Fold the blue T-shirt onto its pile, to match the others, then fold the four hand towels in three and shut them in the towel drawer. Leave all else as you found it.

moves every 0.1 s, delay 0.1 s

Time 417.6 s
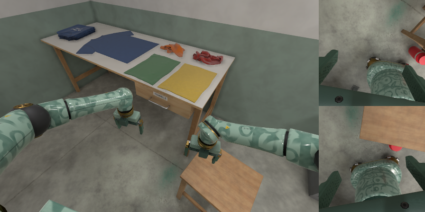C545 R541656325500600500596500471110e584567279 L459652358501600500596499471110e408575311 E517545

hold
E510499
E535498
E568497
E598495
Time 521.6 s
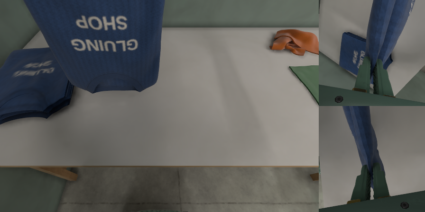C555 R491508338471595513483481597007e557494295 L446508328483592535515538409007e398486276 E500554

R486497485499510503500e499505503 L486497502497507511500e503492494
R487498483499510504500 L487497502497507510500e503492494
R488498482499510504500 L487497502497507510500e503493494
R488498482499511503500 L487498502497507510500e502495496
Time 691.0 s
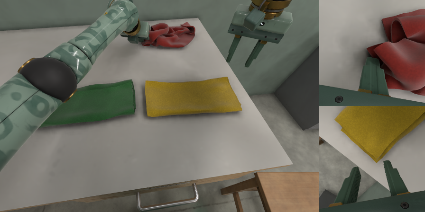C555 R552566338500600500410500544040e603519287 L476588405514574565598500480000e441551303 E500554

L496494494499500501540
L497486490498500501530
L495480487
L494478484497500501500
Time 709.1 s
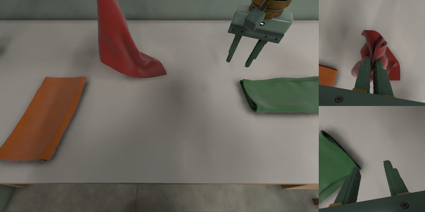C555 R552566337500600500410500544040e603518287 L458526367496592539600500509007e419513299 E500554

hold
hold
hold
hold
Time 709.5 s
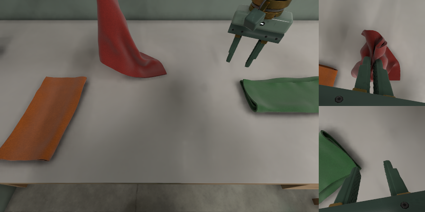C555 R552566337500600500410500544040e603518287 L458526367496592539600500509007e419513299 E500554

hold
R494500501500503500500
R487500504500507500500
R479500507500511500500
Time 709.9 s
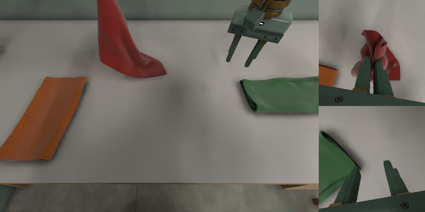C555 R550566338500600500412500547040e601519289 L458526367496592539600500509007e419513299 E500554

R473501508500514500500
R470501509500516500500
R470501509501516500500
R471501509501516500500
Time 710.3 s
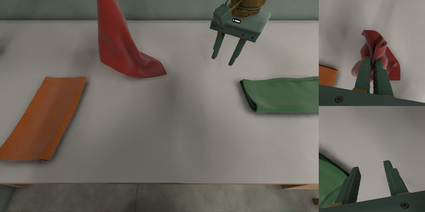C555 R540566341500600499422501562040e593519293 L458526367496592539600500509007e419513299 E500554

R471501509500516500500
R471501509500516500500
R471502509501516500500
R471502508501515500500
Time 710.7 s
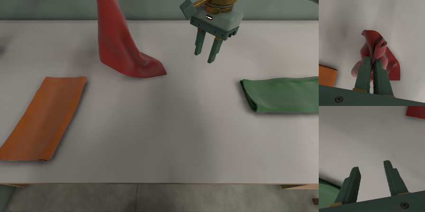C555 R528567346500600499439501579040e582520299 L458526367496592539600500509007e419513299 E500554

R471503507501515500500
R469505507501512500500
R467508508500509501500
R465513508500508501500
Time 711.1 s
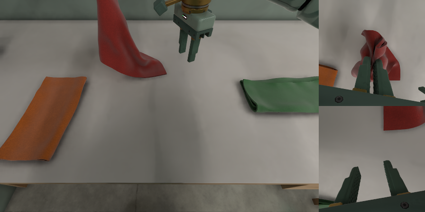C555 R515569349500600500457500590040e569522303 L458526367496592539600500509007e419513299 E500554

R465518508501507500500
R470521506501506500500
R476523504501506500500
R485525503501505500500
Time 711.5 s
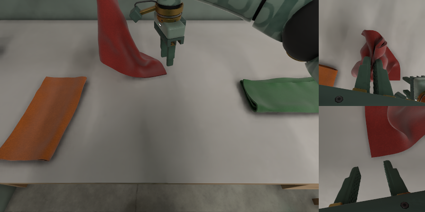C555 R501576353500600499468501595040e554527304 L458526367496592539600500509007e419513299 E500554

R493526501501504500500
R499524500
R500519499
R500510499
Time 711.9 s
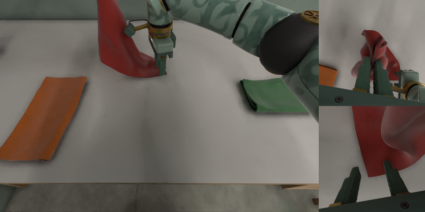C555 R496587354500600500474500596040e549533304 L458526367496592539600500509007e419513299 E500554

hold
hold
hold
hold
R500502499499500500493
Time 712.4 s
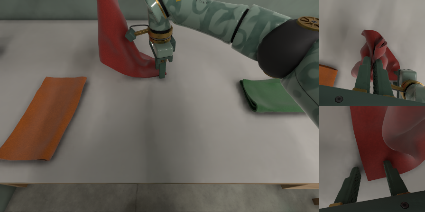C555 R496589354500600501474499596040e550535305 L458526367496592539600500509007e419513299 E500554

hold
R500502499499500500493
hold
R501502498499500500493
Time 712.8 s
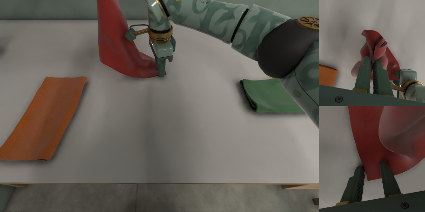C555 R496589354500600501474499597028e549535305 L458526367496592539600500509007e419513299 E500554

hold
R501502499499499500493
hold
R500502498499500499494
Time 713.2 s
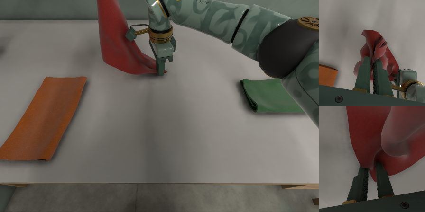C555 R496589354500600500473499596015e550535305 L458526367496592539600500509007e419513299 E500554

hold
R501502498500500500497
hold
R501503499499500500497
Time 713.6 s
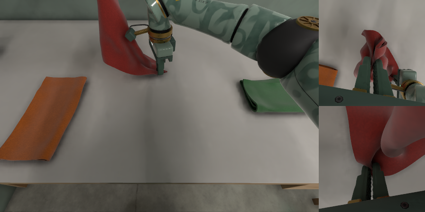C555 R496589354500600501473499596005e550535305 L458526367496592539600500509007e419513299 E500554

hold
hold
hold
hold
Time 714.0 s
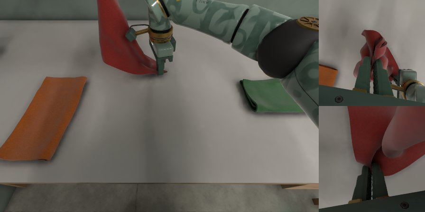C555 R496589354500600500474500596004e550535305 L458526367496592539600500509007e419513299 E500554

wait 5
R503495498500500500500 L500504500
R506487498501501500500 L500509501499501500500
R509477497502502500500 L500515502499502500500
R511469496503502500500 L500519502499503500500
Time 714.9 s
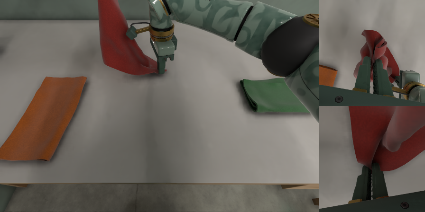C555 R498587353500600501474499597004e552533305 L458528367496592538600500508007e418514299 E500554

R512465495503502500500 L499521502498503500500
R513465495503502500500 L499521502498503500500
R512466495503502500500 L500522502499503500500
R511466495503503500500 L500522501499503499500
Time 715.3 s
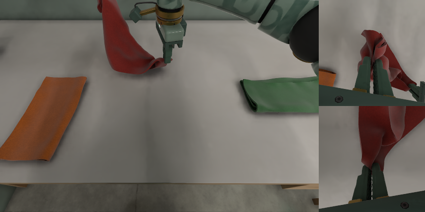C555 R503573352500600506477494597004e559525304 L458537368498593536600501504007e417520301 E500554

R511465495503503500500 L500523501498502500500
R511465496504503500500 L500523501498502500500
R510465496505503500500 L501524501498501500500
R509465495505503500500 L500524501
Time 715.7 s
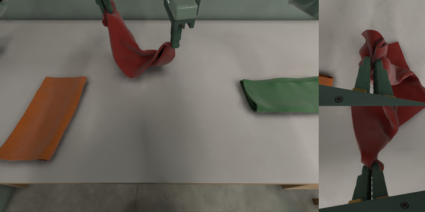C555 R507558350500599511481489598004e565517302 L458547369500594534600500500007e415527301 E500554

R508465495505503500500 L501525501499500500500
R508465495505504501500 L502526500498500500500
R508465495505504501500 L502526500
R509465496505503500500 L502525500499500500500
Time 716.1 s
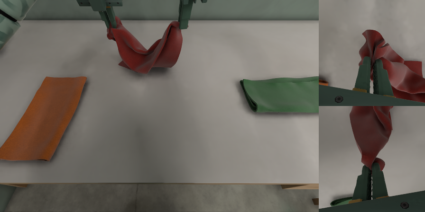C555 R511543348500598519486481597004e569508299 L458558370500595531600500500007e415533302 E500554

R507471496504503500500 L501520500499501500500e502515500
R505480497e502492496 L501514500e503512501
R503490498501501500500 L501507500499500500500
L500502500
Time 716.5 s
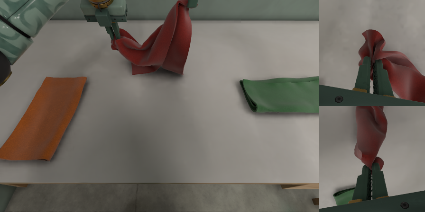C555 R514531347500597524490476597004e571502296 L459567370500595530600500500007e415540302 E500554

hold
hold
hold
hold
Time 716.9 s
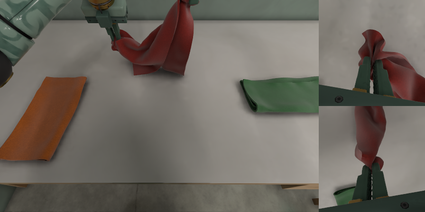C555 R514531346500597524490476597004e571501296 L459568370500596529600500500007e415540302 E500554

L499499499
hold
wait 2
L500500500500500500540
L500500500500500500540
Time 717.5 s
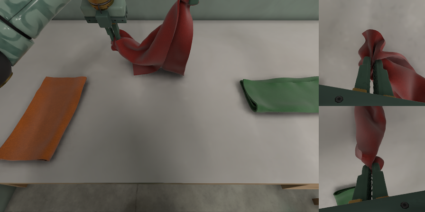C555 R514531346500597524490476597004e571502296 L459568370500596529600500500007e415540301 E500554

L500499499500500500540
L500499499500500500515
hold
hold
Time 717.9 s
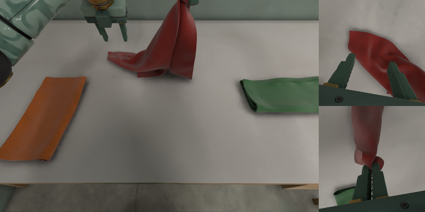C555 R514531346500597524490476597004e571502296 L459568370500596529600500500055e415540302 E500554

hold
hold
R505496497 L498492497501503501486
R511493495 L495485496501505502500
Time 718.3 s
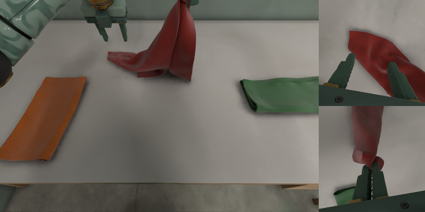C555 R514531346500597524490476597004e571502296 L459568370500596529600500500055e415540302 E500554

R519489493 L492475494500508503500
R524487491 L491468493500511503500
R526486490 L490467493500512503500
R526487490 L489469492499512504500
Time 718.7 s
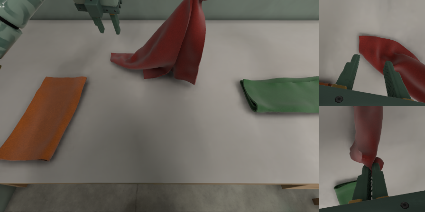C555 R522527344500597525490476596004e577500293 L456559368500595530599504488041e412535301 E500554

R524491490500501500500 L489475491499512504500
R523495491 L490482490499512503500
R521498491500502500500 L490488487497512503500
R520499491 L491490484496513503500
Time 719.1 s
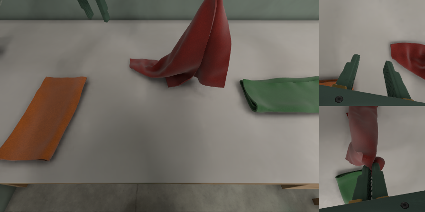C555 R532523340500597525490475596004e586498288 L451548365501596529595508470041e409529300 E500554

R519499491500502500500 L491492481496514503500
R518498491500503501500 L492493479495513503500
R518499491500503501500 L492493477495513503500
R518499491500502500500 L493494475495513503500e483488490
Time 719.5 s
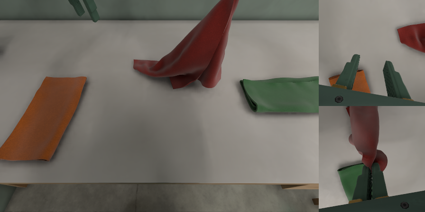C555 R540523337500597525494475597004e594499285 L447545357501597523587510452041e404526297 E500554

R517499491500502500500 L493494474495514503500e483485489
R516499492500503501500 L493495474495514503500e484484488
R517499492 L493494474495513502500e484485487
R517499491500502500500 L493494475495513502500e486484487
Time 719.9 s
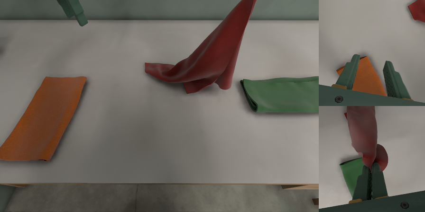C555 R548523333500597525497475597004e601500280 L444542347501599517575510434041e396520292 E500554

R514499493500502500500 L494496480495511502500e491485490
R510499495 L496497486497507502500
R505500497499501500500 L498498493498504501500
L499499497
